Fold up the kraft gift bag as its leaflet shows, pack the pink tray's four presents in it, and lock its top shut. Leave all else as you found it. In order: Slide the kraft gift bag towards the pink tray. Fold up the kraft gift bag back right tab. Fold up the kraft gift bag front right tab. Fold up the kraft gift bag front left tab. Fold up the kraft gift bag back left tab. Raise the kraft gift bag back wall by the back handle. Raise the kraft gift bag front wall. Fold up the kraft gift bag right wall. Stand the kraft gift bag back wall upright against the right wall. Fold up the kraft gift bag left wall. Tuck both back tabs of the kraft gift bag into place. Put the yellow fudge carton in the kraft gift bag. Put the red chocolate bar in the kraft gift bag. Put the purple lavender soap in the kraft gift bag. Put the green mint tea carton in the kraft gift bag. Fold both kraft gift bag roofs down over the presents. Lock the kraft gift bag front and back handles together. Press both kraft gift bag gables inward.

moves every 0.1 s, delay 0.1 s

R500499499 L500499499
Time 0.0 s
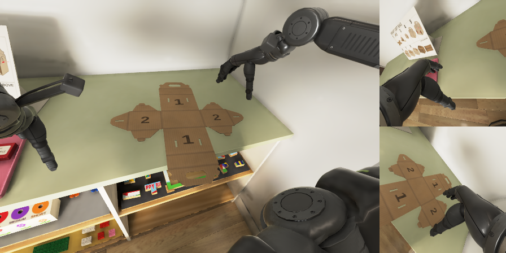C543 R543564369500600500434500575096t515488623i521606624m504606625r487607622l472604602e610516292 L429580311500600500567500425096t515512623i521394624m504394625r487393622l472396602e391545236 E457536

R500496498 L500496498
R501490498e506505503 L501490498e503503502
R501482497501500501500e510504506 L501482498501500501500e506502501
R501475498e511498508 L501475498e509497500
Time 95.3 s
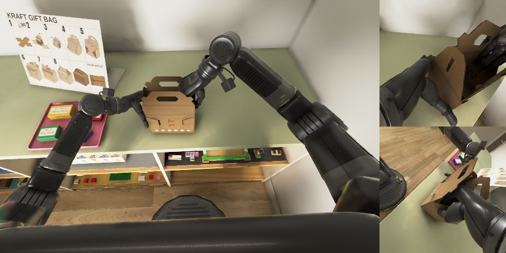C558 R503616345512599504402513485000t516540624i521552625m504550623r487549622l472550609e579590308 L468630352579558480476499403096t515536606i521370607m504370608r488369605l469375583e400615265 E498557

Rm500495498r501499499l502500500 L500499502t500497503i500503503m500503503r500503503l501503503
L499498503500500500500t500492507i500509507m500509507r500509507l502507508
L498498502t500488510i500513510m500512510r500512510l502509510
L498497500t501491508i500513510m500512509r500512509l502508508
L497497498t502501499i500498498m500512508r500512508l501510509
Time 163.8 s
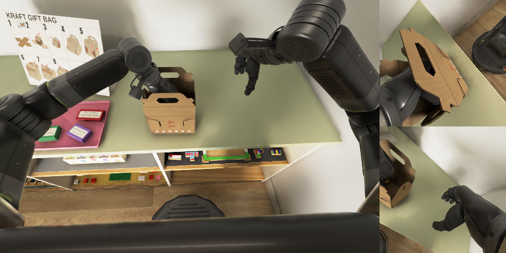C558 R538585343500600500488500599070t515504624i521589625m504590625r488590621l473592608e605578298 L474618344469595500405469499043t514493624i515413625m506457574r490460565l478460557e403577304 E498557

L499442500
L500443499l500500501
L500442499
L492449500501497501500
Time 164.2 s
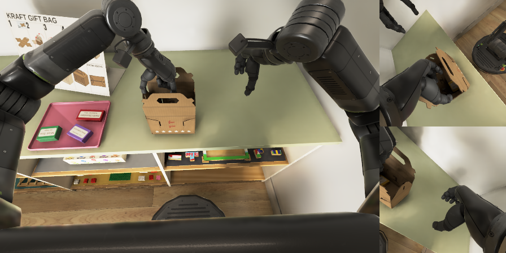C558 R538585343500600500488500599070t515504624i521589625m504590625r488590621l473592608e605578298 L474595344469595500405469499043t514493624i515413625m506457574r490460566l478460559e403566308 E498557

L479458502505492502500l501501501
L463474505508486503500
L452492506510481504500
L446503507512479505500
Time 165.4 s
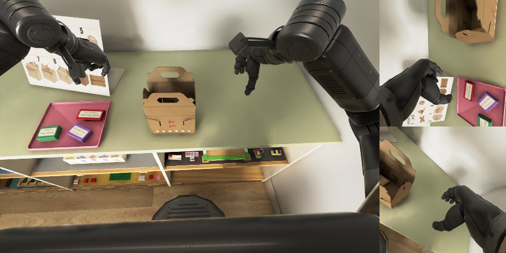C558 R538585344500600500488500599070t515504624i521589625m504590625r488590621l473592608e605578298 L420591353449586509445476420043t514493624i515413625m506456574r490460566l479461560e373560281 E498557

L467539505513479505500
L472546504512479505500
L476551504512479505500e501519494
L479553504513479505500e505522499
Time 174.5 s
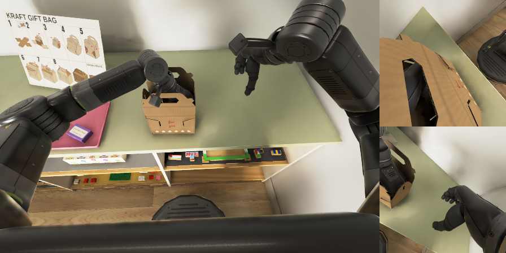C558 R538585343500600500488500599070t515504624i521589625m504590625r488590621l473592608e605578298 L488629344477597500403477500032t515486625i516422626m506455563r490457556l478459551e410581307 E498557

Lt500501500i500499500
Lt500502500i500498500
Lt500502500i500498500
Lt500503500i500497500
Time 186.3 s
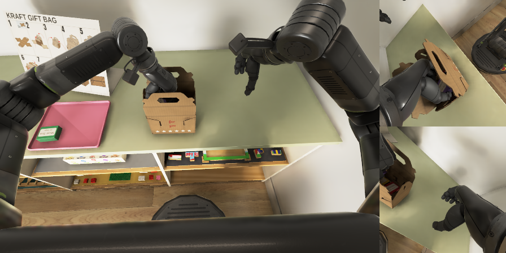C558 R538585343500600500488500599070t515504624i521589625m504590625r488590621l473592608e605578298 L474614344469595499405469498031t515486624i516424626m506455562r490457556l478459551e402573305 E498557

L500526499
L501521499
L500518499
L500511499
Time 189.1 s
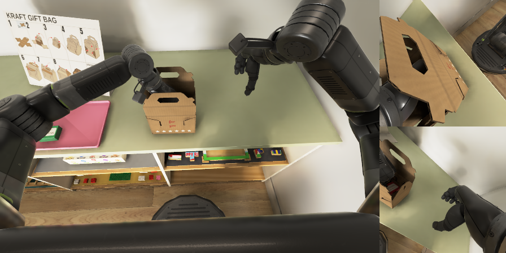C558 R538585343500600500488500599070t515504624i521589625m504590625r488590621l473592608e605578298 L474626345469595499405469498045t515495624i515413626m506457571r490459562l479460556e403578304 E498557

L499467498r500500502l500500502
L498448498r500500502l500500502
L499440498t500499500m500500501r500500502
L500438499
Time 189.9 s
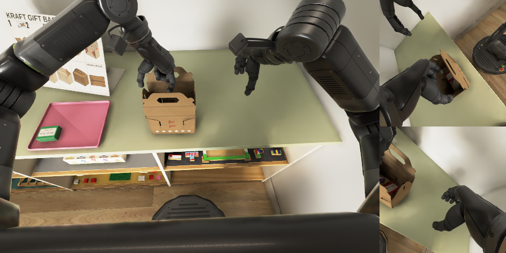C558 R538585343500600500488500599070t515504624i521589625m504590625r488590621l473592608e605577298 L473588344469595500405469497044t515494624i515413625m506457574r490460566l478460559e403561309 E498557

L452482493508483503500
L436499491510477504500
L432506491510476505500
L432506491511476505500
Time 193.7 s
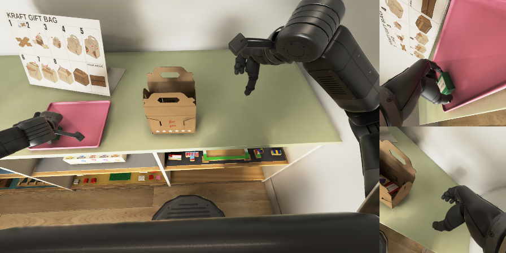C558 R538585344500600500488500599070t515504624i521589625m504590625r488590621l473592608e606578298 L366642335443582495509500400044t515494624i515413625m506457574r490460566l478460559e363563252 E498557

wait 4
L500498499
hold
hold
hold
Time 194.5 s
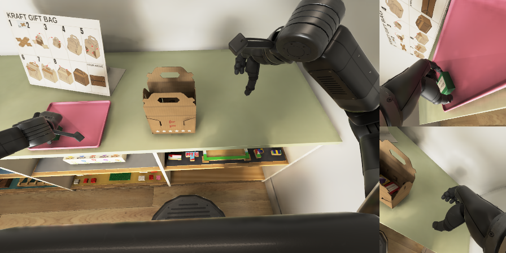C558 R538585344500600500488500599070t515504624i521589625m504590625r488590621l473592608e606578298 L365642335443582495509500400044t515494624i515413625m506457574r490460566l478460559e363563252 E498557

Lt500496500i500505500
hold
Lt500496500
Lt500496500i500505500
Li500505500
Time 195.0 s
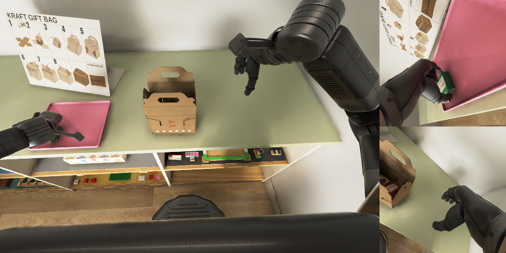C558 R538585344500600500488500599070t515504624i521589625m504590625r488590621l473592608e606578298 L365642335443582495509500400037t515490624i515418626m506457574r490460566l478460559e363563252 E498557

Lt500496500i500505500
Lt500499500i500501500
Lt500494499i500506499m500500499r500500499
Lt501489499i501511499m500500497r500500497l501500497
Lt501487499i501512499
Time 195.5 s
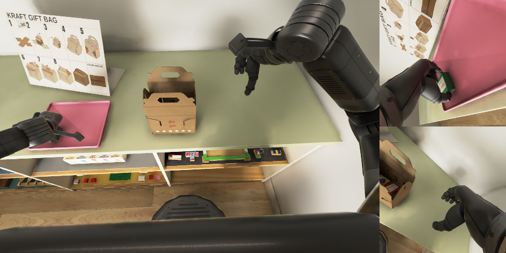C558 R538585344500600500488500599070t515504624i521589625m504590625r488590621l473592608e606578298 L365642335443582495509500400034t515488624i515421625m506457573r490460565l479460558e363563252 E498557

Lt500486499i501514498m500500497r500500497
Li501514498m500500497r500500497l500500498
L501494500m500500497r500500497l500500498
L501487500t501486498m500500497r500500497l500499498
L502477500499501500500
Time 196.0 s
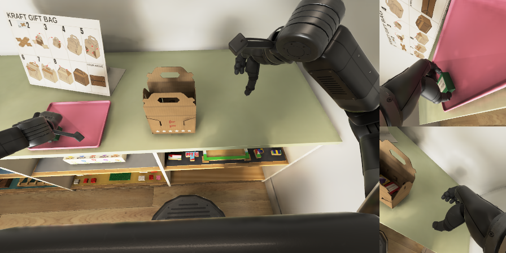C558 R538585344500600500488500599070t515504624i521589625m504590625r488590621l473592608e606578298 L365641335443582495509500400033t515487624i515422625m506457569r490460561l479460555e363563251 E498557

L505467500499502500500m500500497r500499497l500499498
L513458500497507499500
L525452501495513497500m500500497l500499498
L535448502492519495500r499499498l500499498
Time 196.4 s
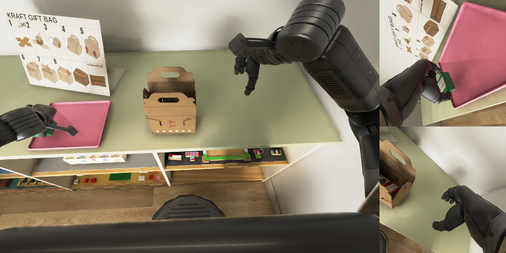C558 R538585344500600500488500599070t515504624i521589625m504590625r488590621l473592608e606578298 L367630335443582496505498400033t515487624i515422625m506457566r490459558l478459553e362559248 E498557

L539447503491522495500
L541446503490523495500m500499499r500499499
L540447503490523495500
L542447504490523494500m500499499r500498499
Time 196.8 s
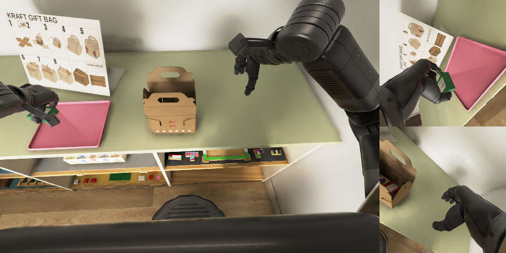C558 R538585344500600500488500599070t515504624i521589625m504590625r488590621l473592608e606578299 L384606336449586502473486405033t515487624i515422625m506456564r490458556l478458551e361554247 E498557

L543448504490523494500
L546452504490523495500
L550456504491523495500e509500541
L555462505491522495500e513496547
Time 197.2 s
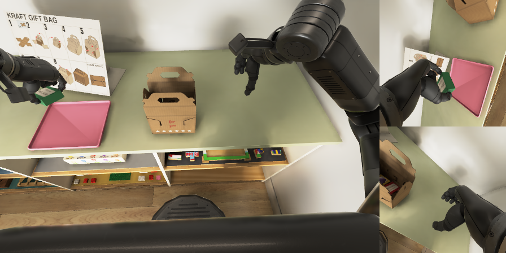C558 R538585344500600500488500599070t515504624i521589625m504590625r488590621l473592608e606578299 L399589338456589505446478419033t515487624i515422625m506455563r490457556l478458551e362554255 E498557

L558469505491520495500
L561477505491519496500
L563483506492518496500
L565488506493517496500
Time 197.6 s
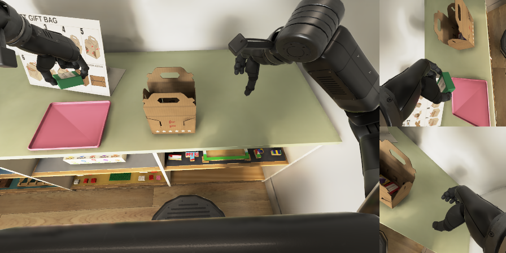C558 R538585344500600500488500599070t515504624i521589625m504590625r488590621l473592608e606578298 L426576340464593506422473444033t515487624i515422625m506455563r490457556l478458551e372553280 E498557

L565491505493516496500
L565493505493516496500
L565493505494516496500e541495542
L564493505494515496500
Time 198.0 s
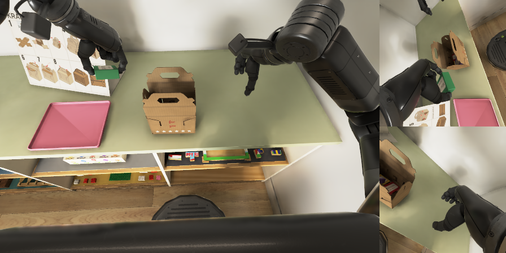C558 R538585344500600500488500599070t515504624i521589625m504590625r488590621l473592608e605578298 L449573341469595504411473464033t515487624i515422625m506455563r490457556l478458551e384552295 E498557

L564493505494515496500
L565493505494516496500
L564493505494516496500
L550494503495512497500
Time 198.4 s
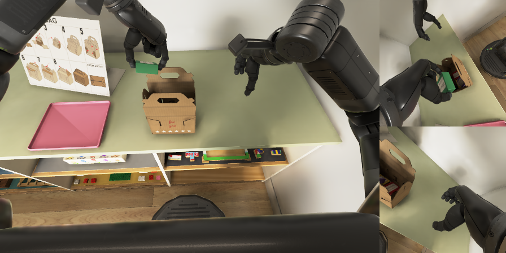C558 R538585344500600500488500599070t515504624i521589625m504590625r488590621l473592608e605578298 L478570344475597501404475490033t515487624i515422625m506455563r490457556l478458551e409550312 E498557

L526497501498506498500
L505498499
hold
L497499499
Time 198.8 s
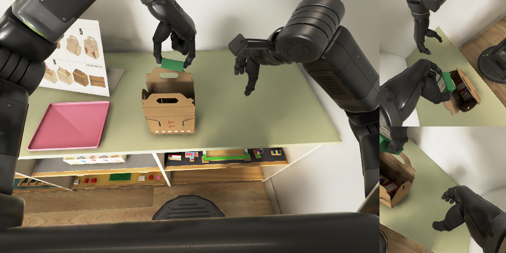C558 R538585343500600500488500599070t515504624i521589625m504590625r488590621l473592608e605578298 L488569344477597500403477498033t515487624i515422625m506455563r490457556l478458551e414550315 E498557

L499502500
L500517500
L499535499e493519497
L499547498e490524495
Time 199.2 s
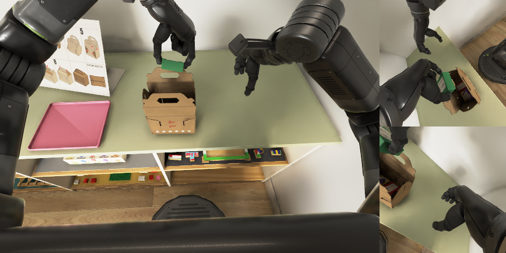C558 R538585344500600500488500599070t515504624i521589625m504590625r488590621l473592608e605578298 L488574345477597500403477498033t515487624i515422625m506455563r490457556l478458551e413554314 E498557

L499548498
L499549499
L499549499
L499550499500501500500
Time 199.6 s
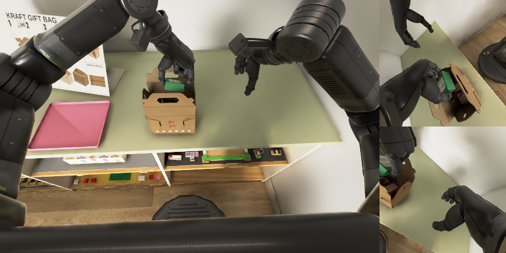C558 R538585343500600500488500599070t515504624i521589625m504590625r488590621l473592608e605578298 L488594345477597500403477498033t515487624i515422625m506455563r490457556l478458551e411564312 E498557

L499547499
L499545499
L499540499
L500533499
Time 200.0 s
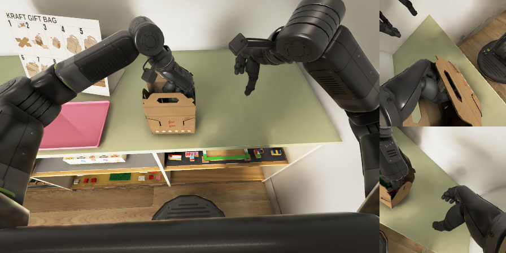C558 R538585343500600500488500599070t515504624i521589625m504590625r488590621l473592608e605578298 L488611344477597500403477499033t515487624i515422625m506455563r490457556l478458551e410572310 E498557

L500526499
L500521499e499507497
L499518499
L499510499
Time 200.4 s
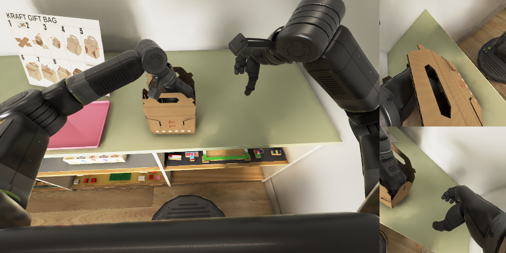C558 R538585343500600500488500599070t515504624i521589625m504590625r488590621l473592608e605578298 L488624344477597500403477499033t515487624i515422625m506455563r490457556l478458551e410578308 E498557

L499504499
hold
hold
hold
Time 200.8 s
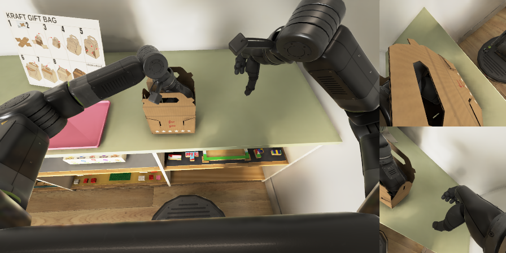C558 R538585343500600500488500599070t515504624i521589625m504590625r488590621l473592608e605578298 L488626345477597500403477499033t515487624i515422625m506455563r490457556l478458551e410578308 E498557

hold
hold
L498499499
hold
L499499498
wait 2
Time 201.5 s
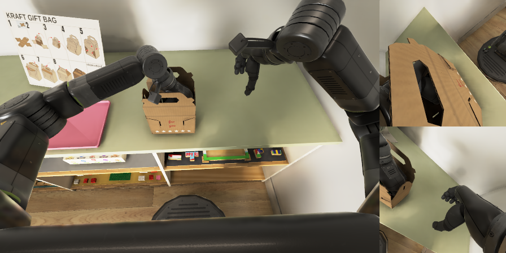C558 R538585343500600500488500599070t515504624i521589625m504590625r488590621l473592608e605578298 L488626344477597500403477499033t515487624i515422625m506455563r490457556l478458551e410578307 E498557

hold
Lt500493499i501507499
Lt499500500i500501500
Lt500501500i500499500
Lt500502500i500499500
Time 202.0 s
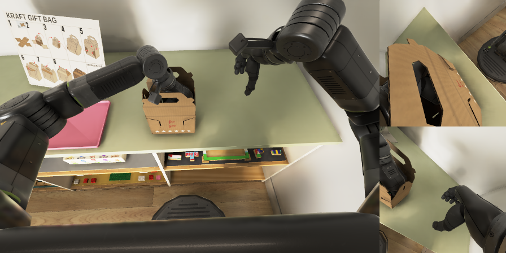C558 R538585343500600500488500599070t515504624i521589625m504590625r488590621l473592608e605578298 L488626344477597500403477499036t515488624i515420625m506455563r490457556l478458551e410578307 E498557

Lt500502500i500498500
Lt500503500i500498500
Lt500507500i500493500m500501504r500502504l500501503
Lt500507500m500501507
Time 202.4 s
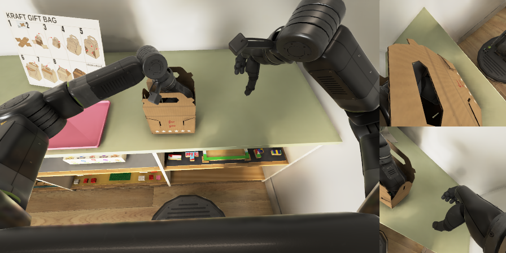C558 R538585343500600500488500599070t515504624i521589625m504590625r488590621l473592608e605578298 L488626344477597500403477499040t515491624i515417625m506456564r490457556l478458551e410578307 E498557

Lt500506500i500496500m500502507r500502507l501502506
Lt500504500m500500506r500500504l500501503
L499487499t500502500m500500505r500500504l500500503
L499465499r500500502l500500502
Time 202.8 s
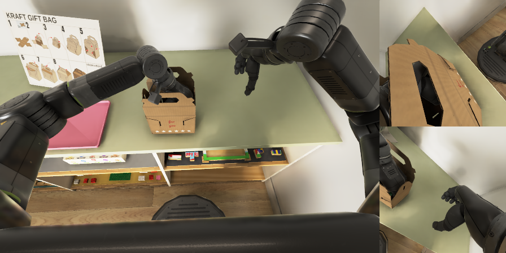C558 R538585343500600500488500599070t515504624i521589625m504590625r488590621l473592608e605578298 L488625344477597500403477499047t515497624i515413625m506457572r490459563l478460556e410578308 E498557

R494501492498500500500e499496502 L499446500t500498500r500500502
R485505480495501500500e497490507 L499439500t500497500r500500502
R477507471493501500500e493484512 L500441499t500497500l501500501
R474509468491502500500e491483514 L500441498t500498500r500501501
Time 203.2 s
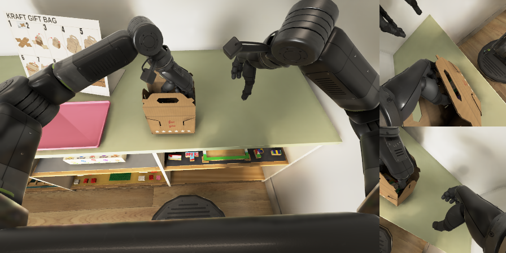C558 R533587337500600494489506599070t515504624i521589625m504590625r488590621l473592608e604574300 L488602344477597500403477499045t515495624i515413625m506457574r490459565l478460558e410567311 E498557

R473509468491502500500e489482515 L499441502499499499500r500501501
R474509469491502500500e488482515 L497445507497499498500l500501501
R473509470492501500500e485481516 L495458516493499496500
R472507473493501501500e481480517 L492477528488498493500
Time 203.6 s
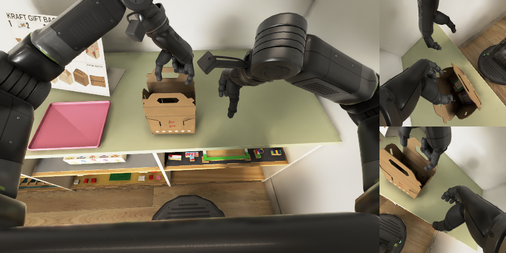C558 R522591325499598482491517598070t515504624i521589625m504590625r488590621l473592608e599567307 L487581348480598496402480499044t515494624i515413625m506457574r490460566l479461559e413557314 E498557

R470506479e478479517 L489494538485497491500
R468504485499501501500e475477518 L488501541484496490500
R469502491502500501500e474476516 L490501537486497491500
R474502494503500500500e477479513 L491502530488497492500
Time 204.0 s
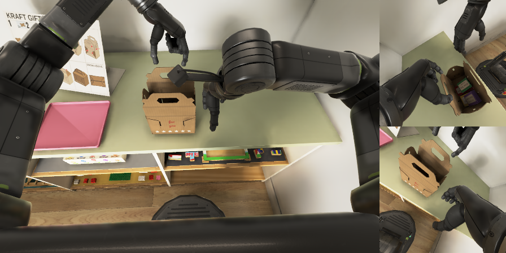C558 R510593318498598480492520598070t515504624i521589625m504590625r488590621l473592608e589558314 L484580362494596473400493498044t515494624i515413625m506457574r490460566l479461560e422555317 E498557

R478500497504500500500e479480510 L493501526490497493500
R482499497503500501500e483484507 L494501520492498495500
R490499498502500501500e492492504 L497501511496499497500
Re498497501
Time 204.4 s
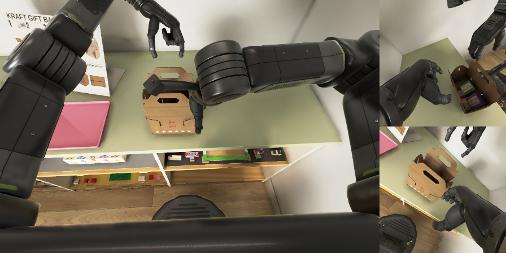C558 R503594317498599484492516598070t515504624i521589625m504590625r488590621l473592608e583551317 L482581370502593462400500496044t515494624i515413625m506457574r490460566l479461560e434551319 E498557

hold
hold
R487505498506500501500e485498504 L499512497t500498500i500501500
R474511498512500501500e468491509 L499526497t500493500i500507500
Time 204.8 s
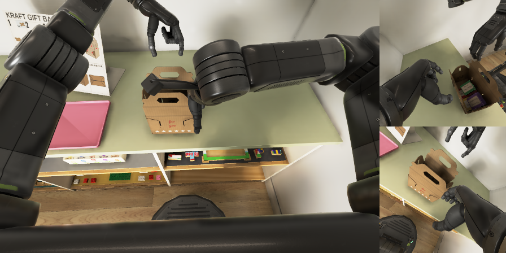C558 R501595318497599487492513599070t515504624i521589625m504590625r488590621l473592608e581551318 L482582370502593463400500495044t515494624i515413625m506457574r490460566l479461560e433552319 E498557

R466513497516500501500e459491512 L499534496t500488500i500512500
R466513498516500501500e454490509 L499533496t500488500i500512500
R468513498516500502500e453490506 L500532496t500490500i500512500
R471513499515500502500e457495504 L500529495t500491500i500511500
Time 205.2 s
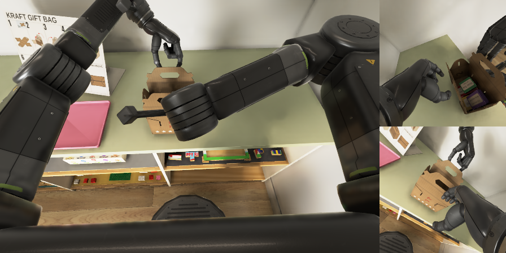C558 R490600318497600506492494599070t515504624i521589625m504590625r488590621l473592608e568548321 L482594369502593463400500495027t515482624i515425626m506457574r490460566l479461560e432559318 E498557

R478515501512500501500e468503503 L501525491t500492500i500505500
R487514505507500501500 L501516488t500499500
R494508509 L501508487t500497499i500507498m500500499r500500499l500500499
R499502510 L501501487t500499500i500503500m500499500r500499500l501500500
